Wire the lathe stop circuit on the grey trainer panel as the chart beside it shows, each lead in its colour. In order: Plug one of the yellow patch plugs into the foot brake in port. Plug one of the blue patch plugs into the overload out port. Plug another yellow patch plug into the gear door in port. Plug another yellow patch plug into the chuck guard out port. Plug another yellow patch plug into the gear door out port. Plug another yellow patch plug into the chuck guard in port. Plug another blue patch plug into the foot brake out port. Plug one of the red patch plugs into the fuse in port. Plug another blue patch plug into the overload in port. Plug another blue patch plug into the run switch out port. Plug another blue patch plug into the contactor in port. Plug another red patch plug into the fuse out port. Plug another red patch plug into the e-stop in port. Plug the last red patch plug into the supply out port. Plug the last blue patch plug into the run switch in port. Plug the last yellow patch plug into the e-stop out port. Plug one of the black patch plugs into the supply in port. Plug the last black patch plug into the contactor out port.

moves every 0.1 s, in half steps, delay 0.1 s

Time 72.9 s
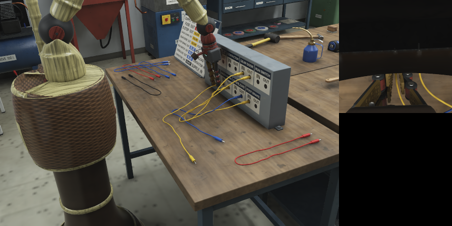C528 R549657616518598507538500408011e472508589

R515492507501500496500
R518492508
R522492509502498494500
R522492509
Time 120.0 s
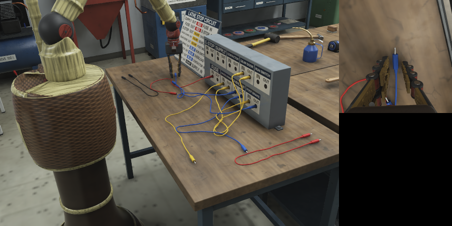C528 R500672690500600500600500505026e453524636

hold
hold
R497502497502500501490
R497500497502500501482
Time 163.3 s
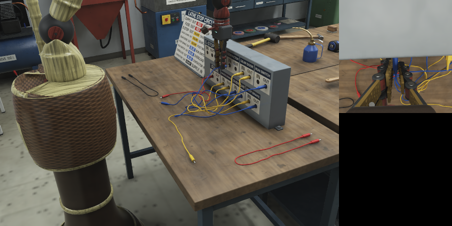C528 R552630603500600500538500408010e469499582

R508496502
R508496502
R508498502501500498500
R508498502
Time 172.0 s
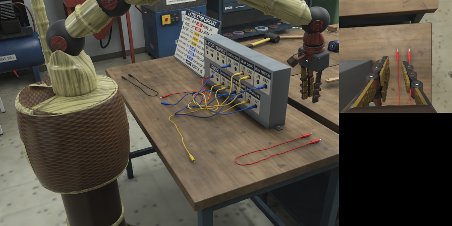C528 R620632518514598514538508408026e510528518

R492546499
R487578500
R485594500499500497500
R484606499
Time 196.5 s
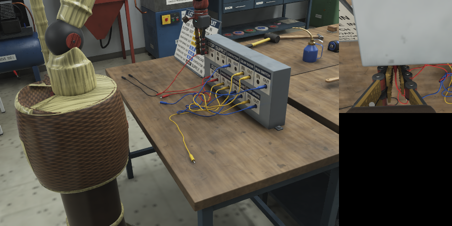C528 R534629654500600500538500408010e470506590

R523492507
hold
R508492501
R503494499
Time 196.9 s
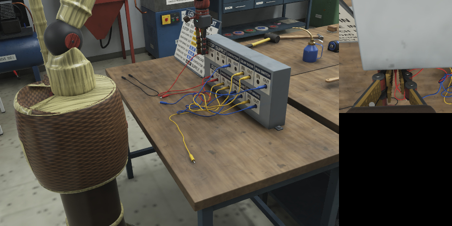C528 R535629654499600500538500408010e471507590

R499494497501502498500
R497494497
hold
hold
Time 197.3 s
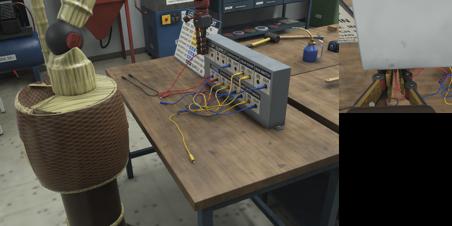C528 R535629654500600500538500407010e470506590

R497494495
hold
hold
R499496497500500500515
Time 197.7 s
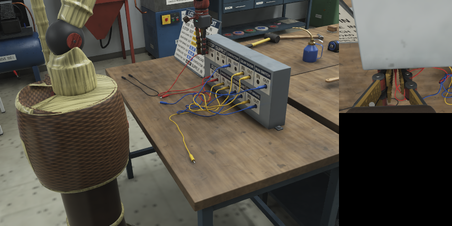C528 R535630654500600500538500407010e470506590

hold
hold
hold
hold
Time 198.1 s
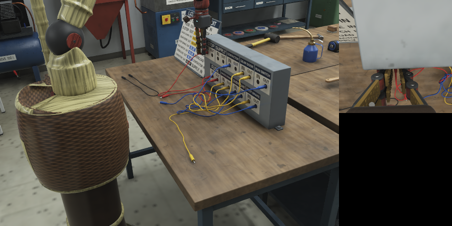C528 R535629654500600500538500407016e470506590

hold
hold
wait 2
R488474492
R473454487
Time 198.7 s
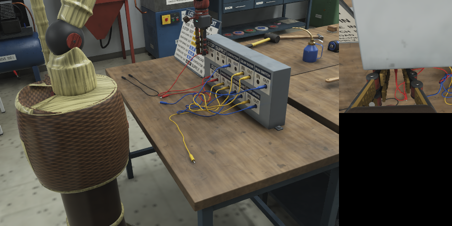C528 R535630654500600500538500407025e470506590

R441450473500494500500
R417464459500484500500
R428482462500460500500
R452502472500438500500
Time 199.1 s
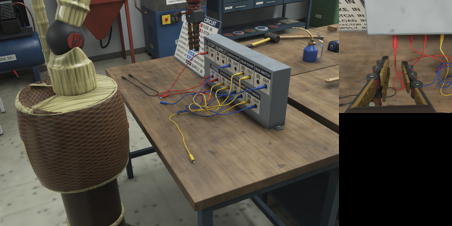C528 R524621649501600500543500410025e461495584

R469518480499428502500
R474520481497426501500
R473516479498426499500
R469512478500426500500
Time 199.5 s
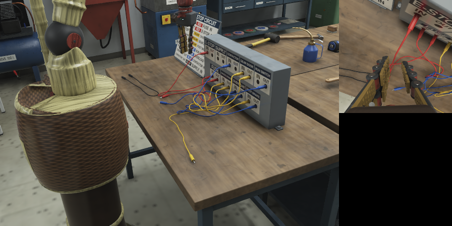C528 R516624645500600500582500442025e457492582

R468512475500426500500
R473514479500426500500
R473518479500426500500
R473516481500426500500
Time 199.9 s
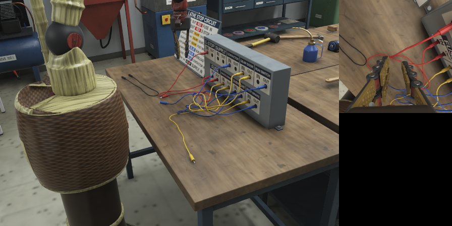C528 R509628640500600500600500495025e455490580

R471514478500426500500
R473514479500426500500
R473516479500426500500
R471516478500426500500
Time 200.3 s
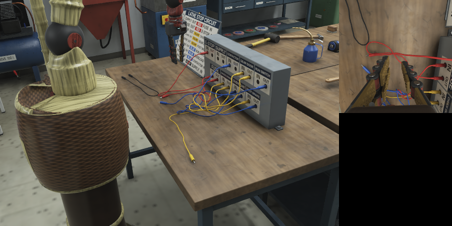C528 R504632636500600500587500549025e453490579

R471516478500426500500
R473514479500426500500
R473514479500426500500
R473516479500426500500
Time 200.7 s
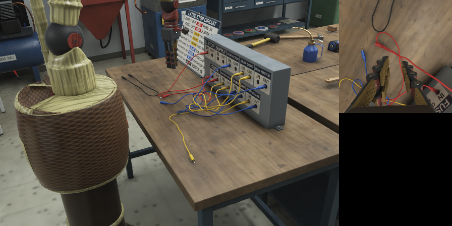C528 R498636632500600500547500588025e451489578

R471516478500426500500
R471514480500426500500
R473514481501428498500
R475514479501432498500
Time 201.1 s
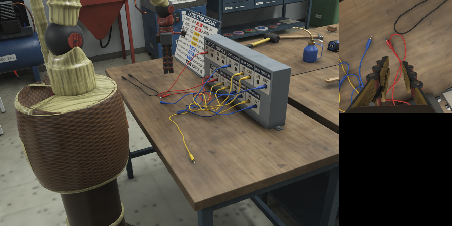C528 R492640628500600500492500600025e449489577

R479512481500444500500
R485506487500460500500
R492502493500480500500
hold
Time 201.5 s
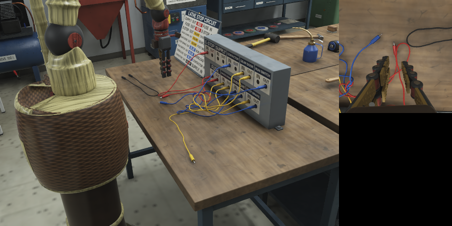C528 R487644625500600500452500588025e448489577

hold
hold
hold
R492520491500498500497
R483546486
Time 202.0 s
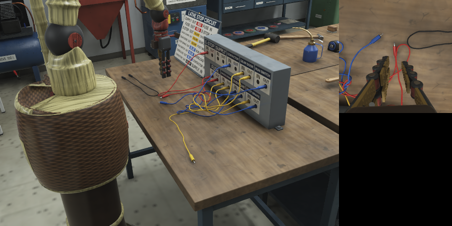C528 R487644625500600500450500586025e448489577

R475574479499496502500
R471588478
R469586478502496501500
R473568481
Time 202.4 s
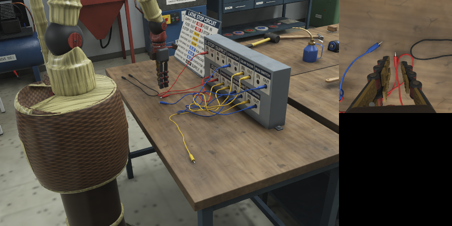C528 R483659622499600499448500585022e452497583

R481542486
R490524491
R501514498
R510510503
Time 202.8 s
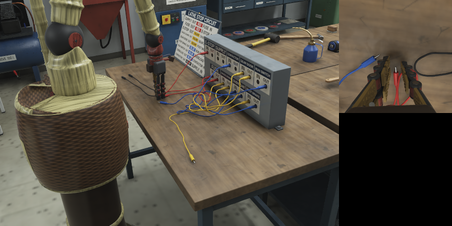C528 R479670619499600500446499584022e454504587

R516502509
R519500512
R518500510500500500500
R518500510
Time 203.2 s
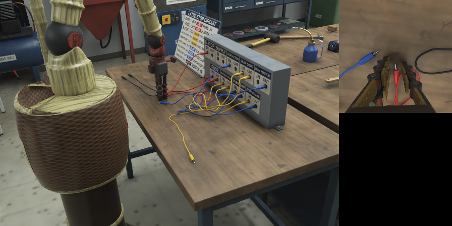C528 R481672621499600500447500585022e456506588

R519500512
R519502512
R518502510
R518502510
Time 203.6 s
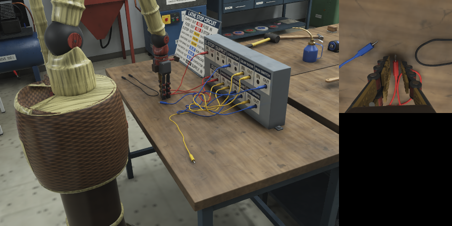C528 R485672624499600500447500585022e457507589

R511502506
hold
hold
R504498501
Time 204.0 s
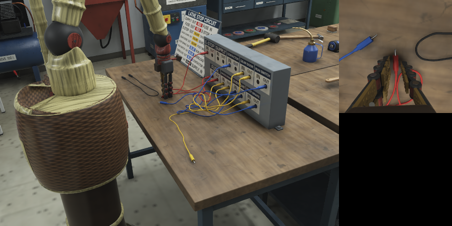C528 R487672625499600500447500585022e458508590

R506496502
R502496501
hold
hold
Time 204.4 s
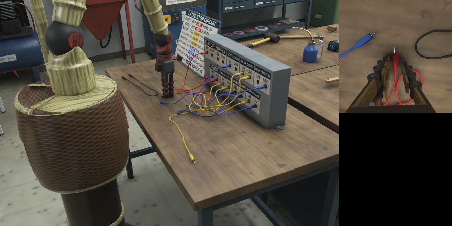C528 R488672626499600500447500585022e459508590

hold
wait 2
R501498498500500500478
R501502496
hold
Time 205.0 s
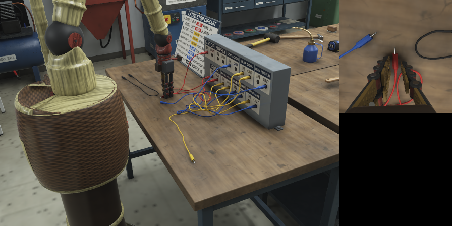C528 R488672626499600500447500584022e459508590

hold
hold
R498500499
hold
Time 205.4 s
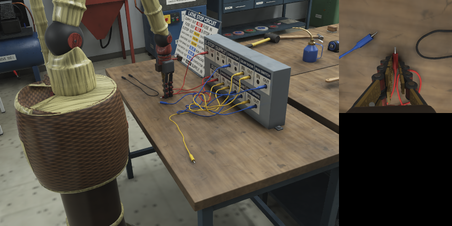C528 R489672625500600500447500585011e459508590

hold
hold
hold
R492476485500506500500
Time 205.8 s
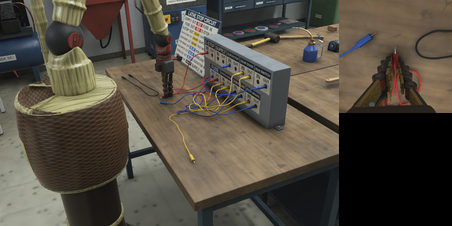C528 R488672626500600500447500585010e459508590

R490452472500514500500
R495424456502530501500
R502410446500548500500
R513410447497562501500
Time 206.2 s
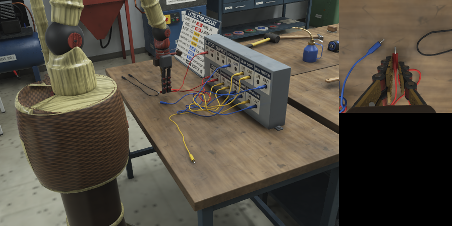C528 R487661619500600501462499592010e455500583

R523420453497572501500
R530428459497576501500
R529432461497576501500
R529440467497578501500
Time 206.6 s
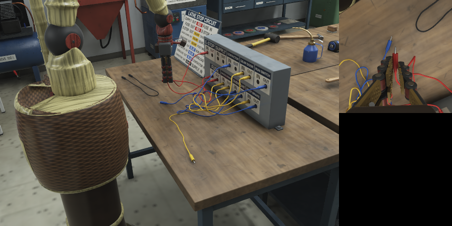C528 R492644609500600501515499599010e451488570

R529448474497578501500
R529458480497576501500
R530466486500576500500
R530474493500576500500
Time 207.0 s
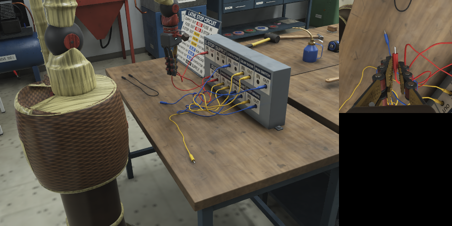C528 R499634605499600500567500574010e449482563

R528476496498576499500
R530478499498576499500
R532478500500576500500
R532480498500576500500
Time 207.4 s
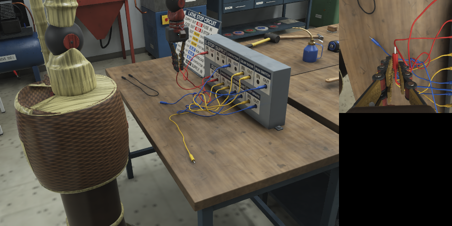C528 R506629604500600500597500526010e450481561

R535482501500576500500
R539486504500576500500
R542488507500576500500
R546490508500576500500
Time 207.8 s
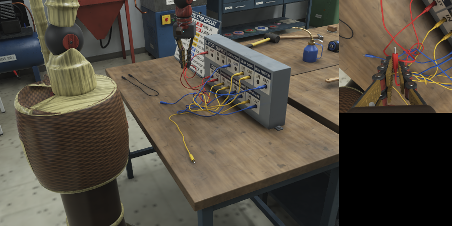C528 R514626605499600500595501468010e453482562

R547494511500576500500
R551496512501576498500
R556498514501572498500
R573506521501560498500
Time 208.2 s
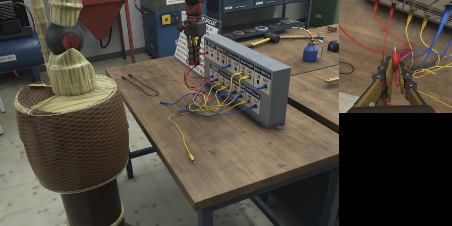C528 R525626608499600500562501422010e460486564

R585514529500544500500
R578516527500524500500
R558514521
R527504508
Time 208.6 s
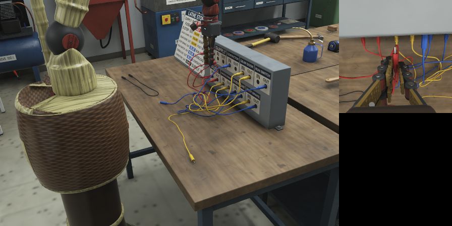C528 R543629614498600499538500408010e471495569

R504496499
hold
hold
hold
